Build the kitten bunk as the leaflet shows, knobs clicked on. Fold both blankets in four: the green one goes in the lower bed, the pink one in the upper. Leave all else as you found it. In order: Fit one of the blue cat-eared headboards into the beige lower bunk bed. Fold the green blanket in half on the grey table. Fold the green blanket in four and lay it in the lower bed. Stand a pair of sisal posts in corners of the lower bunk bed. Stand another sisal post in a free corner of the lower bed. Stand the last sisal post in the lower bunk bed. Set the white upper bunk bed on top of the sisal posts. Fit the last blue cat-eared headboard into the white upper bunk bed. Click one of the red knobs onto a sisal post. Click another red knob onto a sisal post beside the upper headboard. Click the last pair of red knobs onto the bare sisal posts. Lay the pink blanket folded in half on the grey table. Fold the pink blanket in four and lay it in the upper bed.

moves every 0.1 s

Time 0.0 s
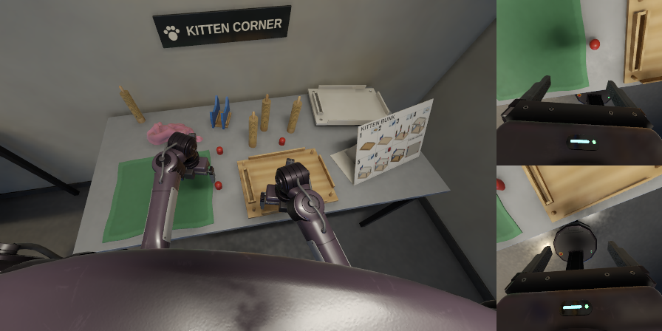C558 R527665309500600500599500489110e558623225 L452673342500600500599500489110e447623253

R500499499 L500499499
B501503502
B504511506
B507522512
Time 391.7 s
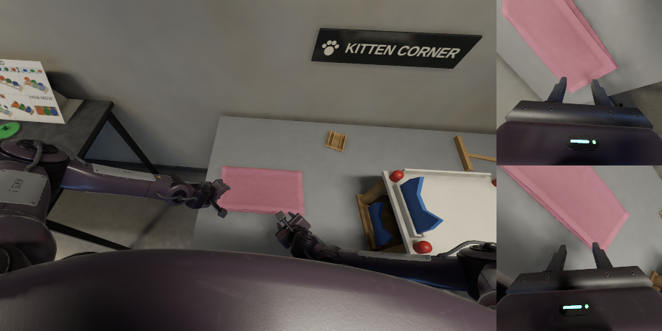C558 R534694308493580559575465556050e606599253 L475692338526587542424546454048e401578298

R478503495496512507500 L511500507499510511500
R478503495497513506500 L513501507498510511503
R478503496497514506500 L517503505497510510500
R479503496497514506503 L519504503497511509500
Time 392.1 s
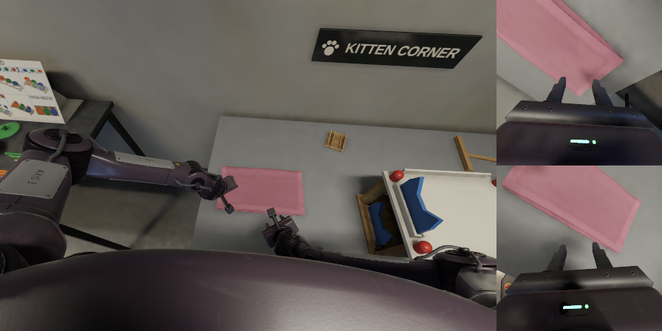C558 R524696307496583555588476541050e599606252 L481693341518591537411531466051e412578305

R478503496498514506500e480515500 L520505503497512508500
R478504495498514506505e479514499 L521506503496512508503
R478504496497513506500e479514496 L521506503495512508500
R478504496497513506500 L521505503495512507500
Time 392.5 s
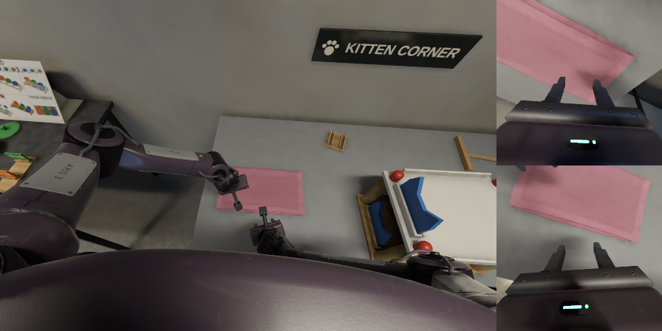C558 R514697305500585552597486522055e590612251 L490696343512595528403518482054e426580309

R479503496498513506500 L519505502496511507500
R480503495498513505500 L518505502497511507500
R482503496498511505500 L517505501497510506500
R484502497498509504500 L515504501497508506503
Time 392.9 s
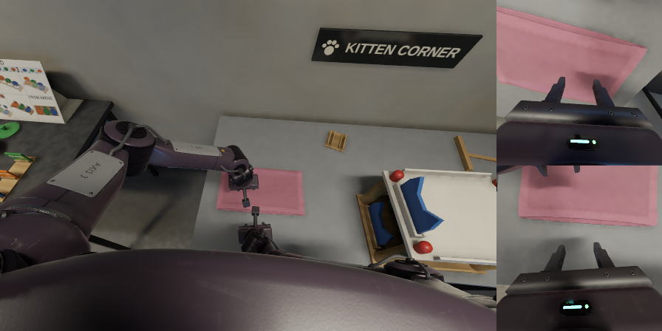C558 R505699304502587549600495503055e580617249 L499698344506597521400507498054e440581311

R488502497498508504500 L512503501497507505500
R490501497498507503503 L509502501498506503500
R493500498499504502500 L506501501499504502500
R495500498500502501500 L504500500500502502500
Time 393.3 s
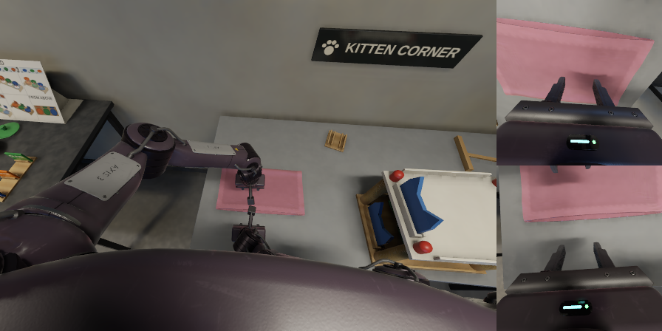C558 R501700303503588547600500493055e575619247 L503700345502598518400501507054e449582310

R497500499 L502499499500501501500
L500499499
R500499499500500500500
hold
R500500499
hold
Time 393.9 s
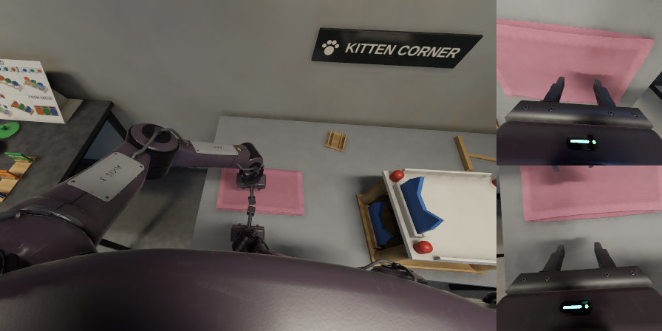C558 R500700303503588546600500492058e574619247 L503700345502598517400500508057e450582310

hold
hold
B503499500
B511495500
B522491501
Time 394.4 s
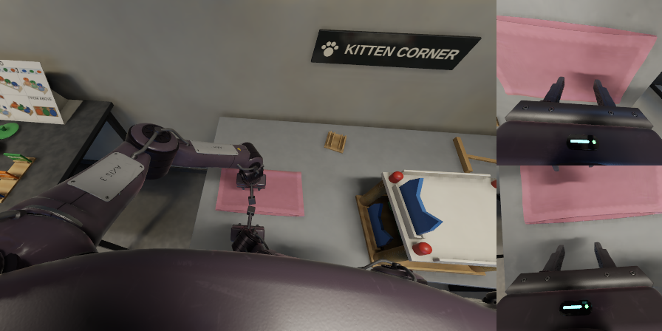C558 R501700305504588547600500493058e575619248 L504699346502598518400501508057e450583311

B532487501
B538484500
B541483500
B539484501
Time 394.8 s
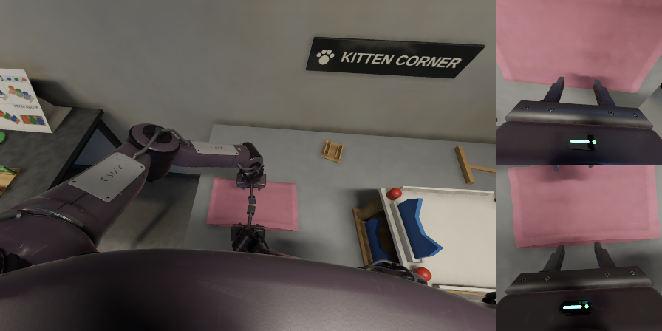C558 R500700304503589546600500492058e573619244 L503700345502598517400500508057e449582307

B533486501
B523490500
B512495500
hold
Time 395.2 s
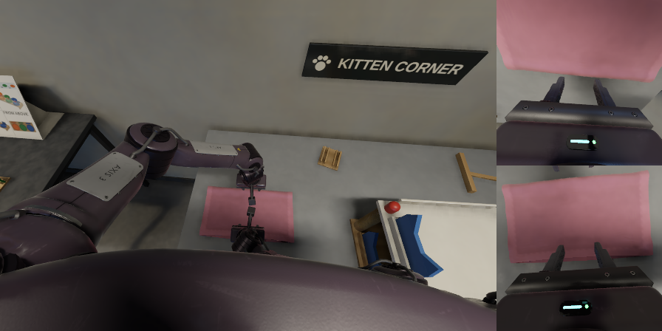C559 R499700302503589546600500493058e573619245 L503700343502598517400500508057e448582308

L497498497
hold
hold
hold
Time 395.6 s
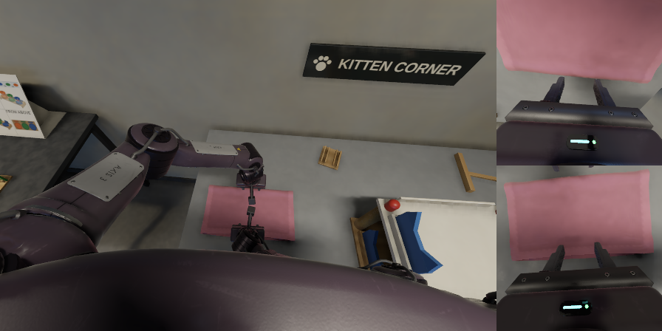C558 R500700304503588547600500493058e575619248 L504700345502598518400500508057e450582311

hold
hold
hold
hold
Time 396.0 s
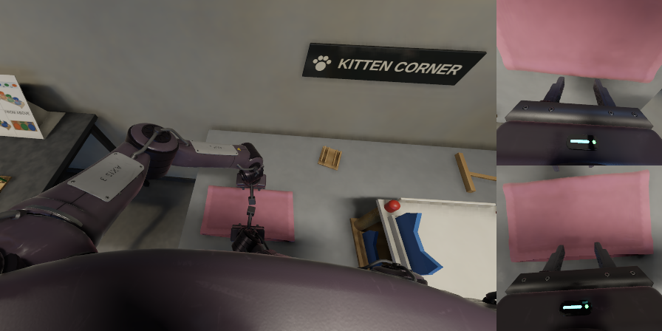C558 R500700303503588546600500493058e574619247 L503700345502598517400500508057e450582310

R500499499
R500501499 L500501499
R500504499 L500504499
R499507499 L500507499
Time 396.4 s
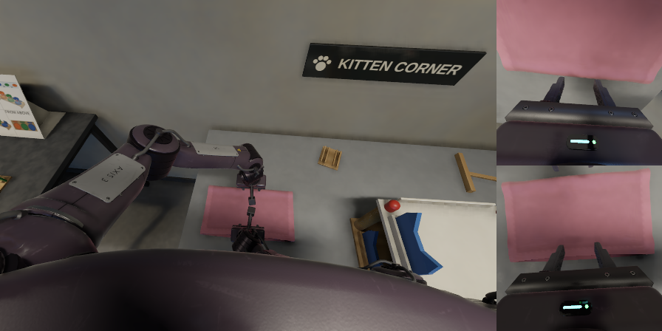C558 R500701303503588546600500492058e574619247 L503701345502598517400500508057e450583310

R499510499 L500511499
R499513499500501500500 L499513498
R499514499 L499514498
R500513498 L500514499500501500500
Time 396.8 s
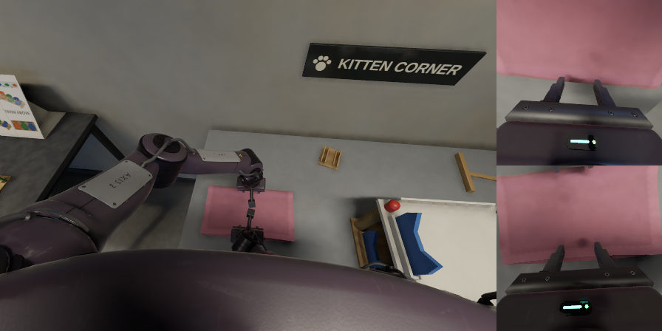C558 R500707303504589546600500492058e571620246 L503708345502598517400500508057e453587307

R500513498 L500514498
R500513499501501500500 L500513498
R500513499 L499513498
R500512499 L500512499
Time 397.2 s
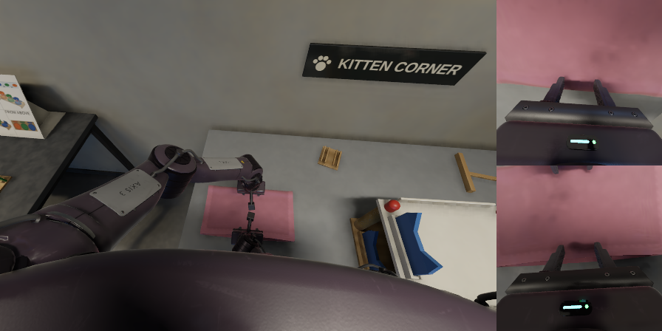C558 R500713303504588547600500491058e568621245 L504714344502599517400500509057e458591303

R499509499 L500510499
R500507499 L500507498
R500504499 L500504499
R500502499500500500497 L500502499
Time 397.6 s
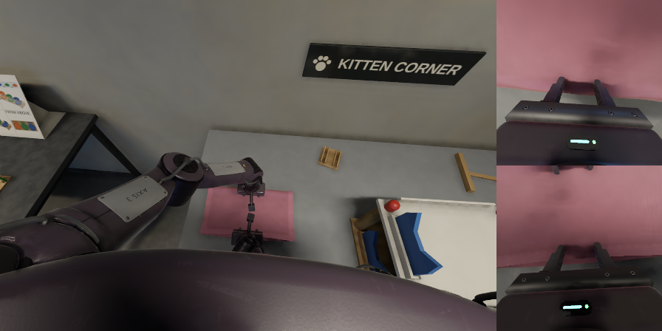C558 R500716303504588547600500491058e566621245 L504717345502599517400500509057e461594301

hold
hold
hold
hold
hold
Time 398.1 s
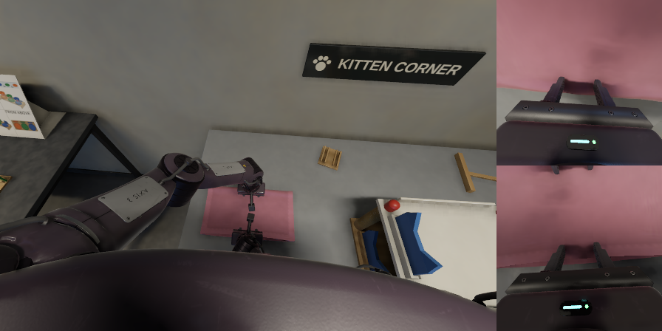C558 R500716304504588547600500491055e565621245 L504717345502599517400500509057e462594300

R500501499500500500492 L499500499500500500490
L499500499500500500490
L499500499500500500490
hold
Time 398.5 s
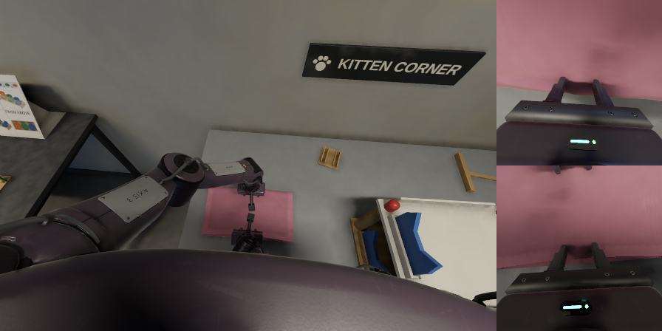C558 R500716304504588547600500491047e565621245 L504717345502599517400500509047e462594300

hold
L499501499
R500501499500499499490 L499501499501500500492
R500501499500499499490 L499500499
R500501499499500500490 L499500499500500500492
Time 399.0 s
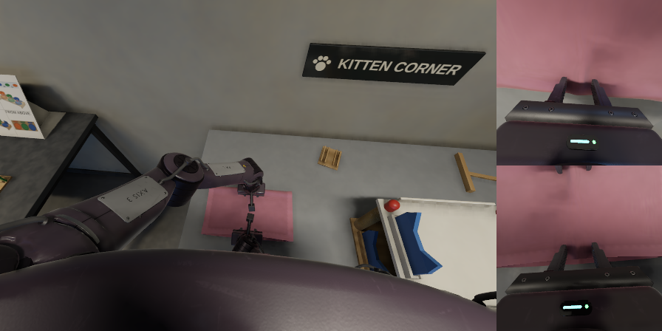C558 R500716304505588548600500491047e565621246 L504717345502598518400500509047e461594301

hold
hold
hold
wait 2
R501501499500500500492 L499501499500500500490
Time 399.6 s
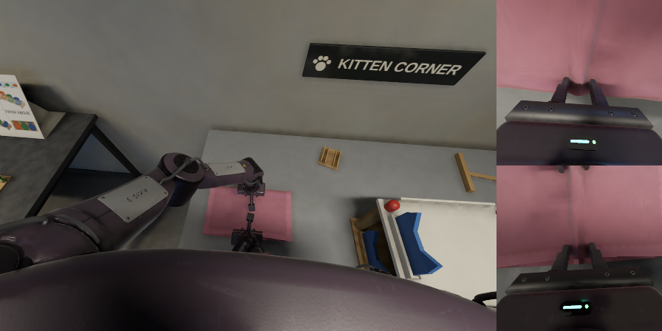C558 R500716304504588547600500491037e565621245 L504717345502598517400500509039e462594300

hold
hold
hold
hold
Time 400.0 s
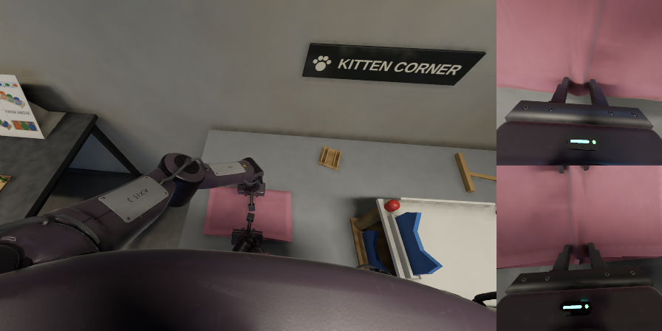C558 R500716304504588547600500491030e565621245 L504717345502598517400500509033e462594300

hold
hold
hold
R500501499500500499490 L499500499500500500490
R500501499500500500490 L499500499500500500490
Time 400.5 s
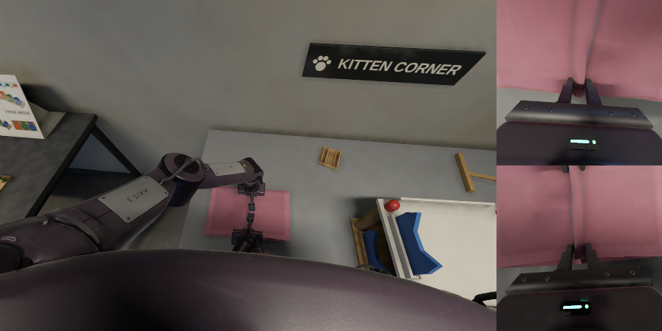C558 R500716304505588547600500491021e565621245 L504717345502598517400500509021e462594301

L498501499
hold
R500501499500500499490 L498500499500499500490
R500501499500500499490 L498500499500499500490
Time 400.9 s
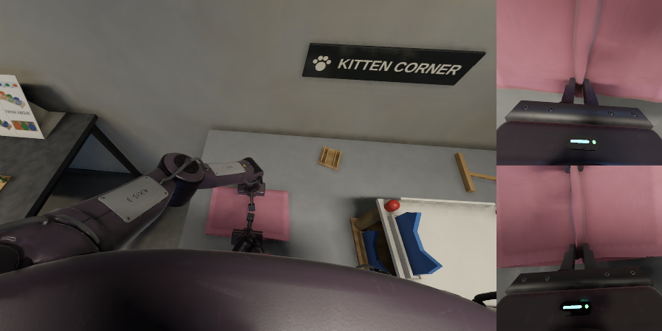C558 R500716304504588547600500491013e565621245 L504717345502599517400500509014e462594301

R501501498500499500493 L498501499500500500493
R501501498500499500493 L498500499500500501493
R501501498499500500495 L498500499501500501493
R501501499499500500495
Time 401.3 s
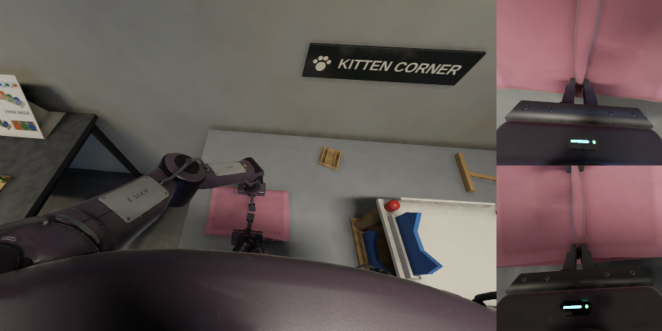C558 R500716304504588547600500491009e566621245 L504717345501598517400500509014e462594300

R501501498500500499495
L497500499500500500494
L498500500500500500494
L498501500500499500494
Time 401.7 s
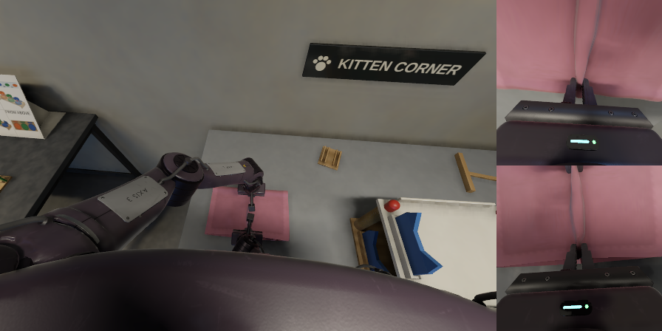C558 R500716304504588548600500491008e565621245 L504717344502598517400500509011e462594300

hold
L498500499500500500495
L498500500500500500495
L498500500500500500495
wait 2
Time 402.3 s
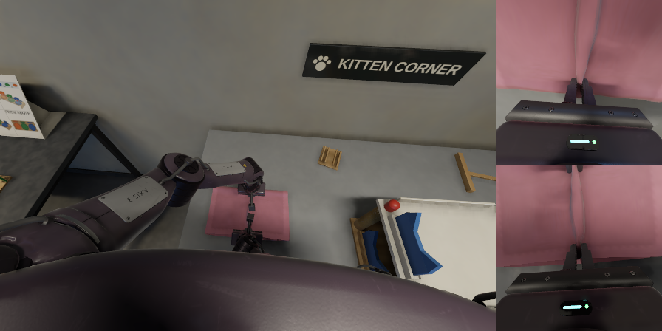C558 R500716304504588548600500491008e565621245 L504717345502599517400500509009e462594300

hold
R500501499e502499506
Re505496515
Re506493521
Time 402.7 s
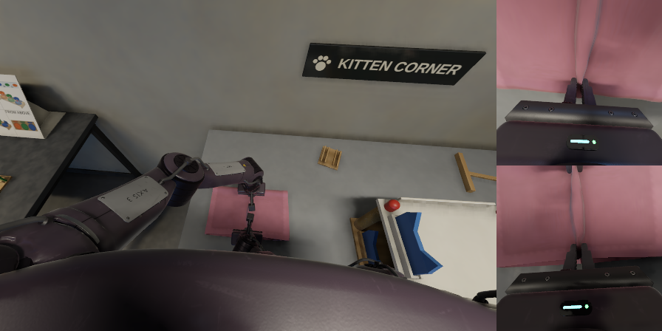C558 R500716304504588548600500491008e566621249 L504717345502599517400500509009e462594301

Re506492523
Re505492523
Re503492522
Re502492519
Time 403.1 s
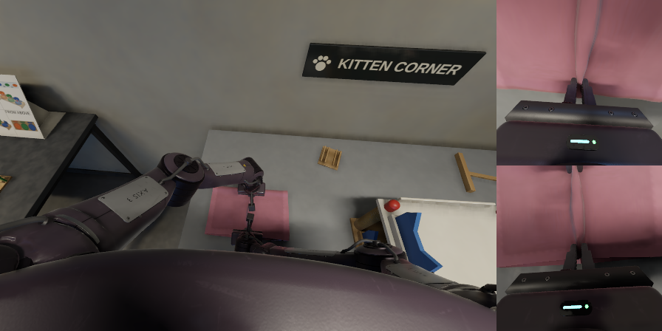C558 R500716304504588548600500491008e569617258 L504717344502599517400500509009e462594300

R501498499 L498498499
R501495499 L498495499
R501491498500500499500 L498491500501499499500
R500486498500500498500 L498487499
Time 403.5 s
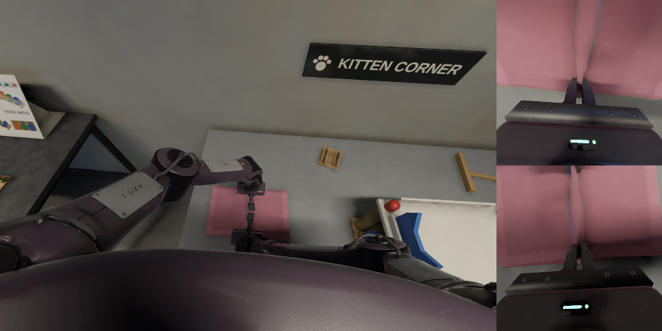C558 R500713303505588547600499491008e570616261 L503714344502598517400501508009e458592302

R500482499500499498500 L498482499500499498500
R500478499500499498500 L499478499
R501474500500499497500e509494506 L499475499500499498500
R502472500500498496500e509493507 L499473499500498497500
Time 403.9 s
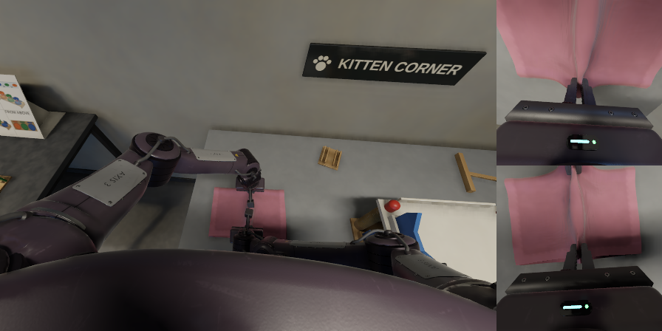C558 R500703303507588547600495493008e574614263 L503705344505598518400504507009e450587308

R503471500500496495500e511494506 L497472499500497496500
R504471500500494494500e511494506 L496471499500496495500
R506472500501492494500 L495472499500494495500
R508472502501490493500 L495473499500491494500
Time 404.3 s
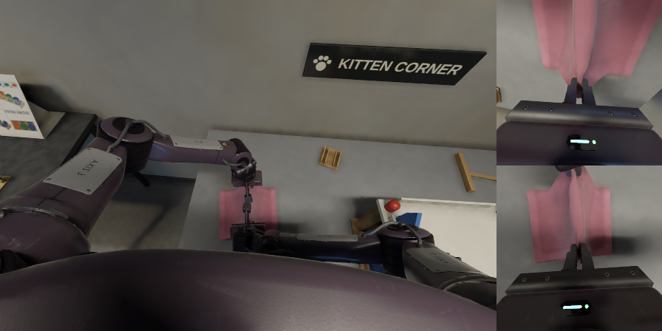C558 R503690304510587548599487504007e580610266 L502692344511598518401511499009e438579312

R509474502501489492500 L494475499500490493500
R509475502501488492500 L493475500500489493500e474488500
R509475503501488492500 L493475500500488493500e476489499
R510475504501488493500 L493477499500488492500e476491497
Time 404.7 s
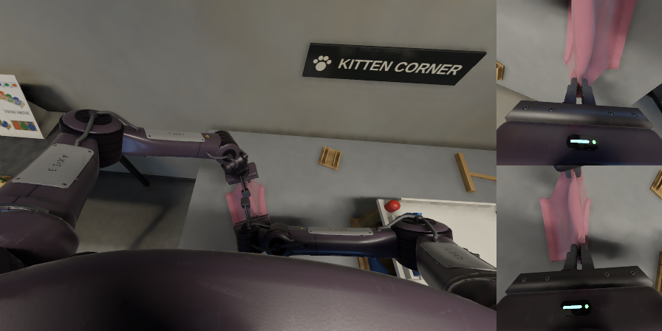C558 R507679305511585551595475521007e586606268 L499681344518596521404522482008e426574312

R510476506502487493500 L493477500500489493500e476493495
R510477508502487493500 L494477501501489494500e478495494
R510477510502487494500 L495478500501488494500e480495494
R511478510502487495500 L495478499501487494500e482495494
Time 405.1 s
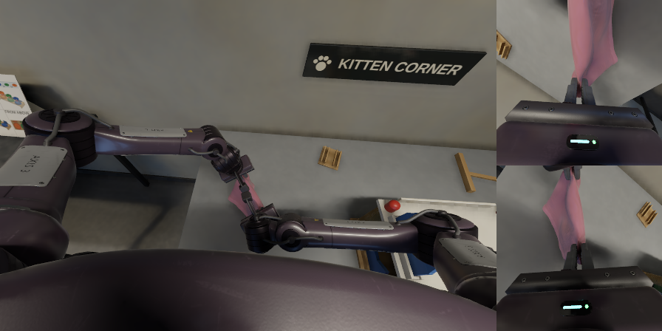C558 R511669309508583555586466539007e593601269 L496671345524594526412532466008e416571309

R511478511502487495500 L496479500501487494500e485495495
R511478511502487495500 L495480500501488495500
R510478511502487495500 L495478500502488495500
R510478511502487494500 L495478500502487495500
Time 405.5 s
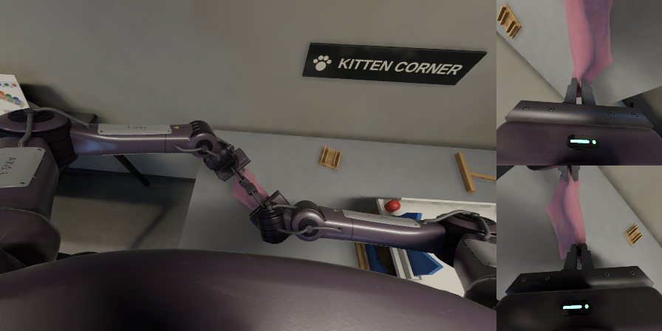C558 R516659315503581559573459554007e600597267 L493662345526591532422539451008e408569307

R511478510502487494500 L495479500501487495500
R510478510502487495500 L495479500501488495500
R510478512502487495500 L495479500501488494500
R510477513502487495500 L495479500501487494500
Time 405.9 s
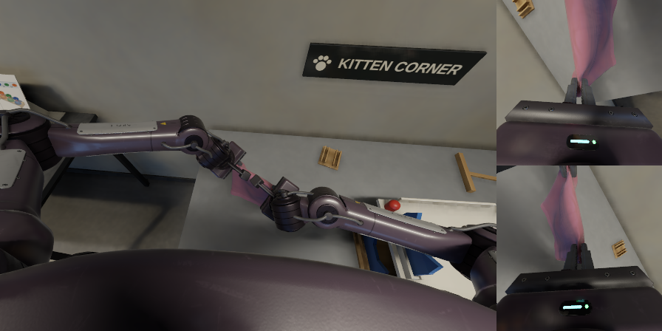C558 R521649320497580561557452566007e606596261 L491652346526588538437546438008e403567304

R509475514503488496500e503504485 L496477500502487495500
R508473516503488496500e498506490 L496475501502488495500
R508471518503488496500 L497472503502488495500
R508471519503489496500 L499470504503487496500
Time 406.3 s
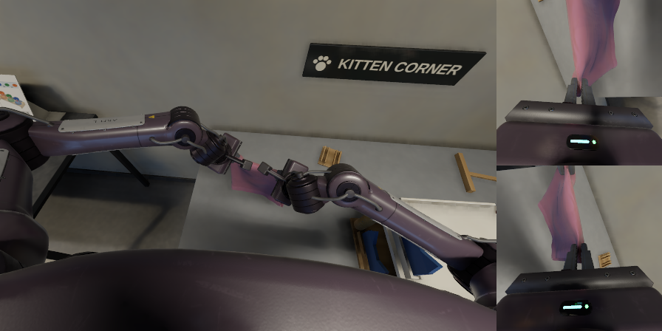C558 R524637328489577563542446573007e606599255 L490641347525585546453552429008e399565302

R508470520503490496500e492502511 L499468505503487496500
R509469520503490496500e496494519 L500465505503488496500
R508470520503489496500 L501465506503488496500
R507470520503489496500 L501465506504487496500e510488510
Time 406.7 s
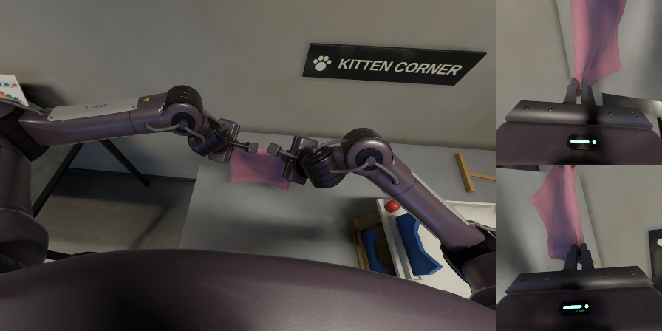C558 R528624338483575564526441576007e604597260 L490626350521581554471558424008e401561304

R507469519503491497500e506478522 L501465507503488496500
R506469519502492497500e512469524 L502466509503490497500
R506471520502493497500e511466521 L502468510502492498500e512478510
R505473519502495498500e509468518 L502471511502494498500e510470508
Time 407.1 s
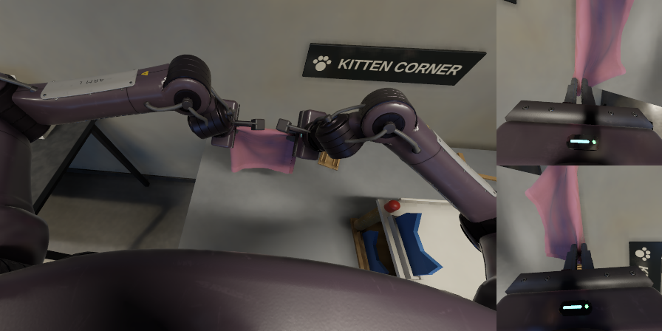C558 R530611347479574564515438577007e608585270 L491612354517578560484562423008e405553308

R505474518501497498500e508469517 L502473512502495498500e510470506
R504475516501497498500e505471515 L502475511501496499500e509474503
R504478514501497499500e504475510 L502477510501497499500e507476502
R503482512501498499500e503479508 L502480509501497499500e506479501
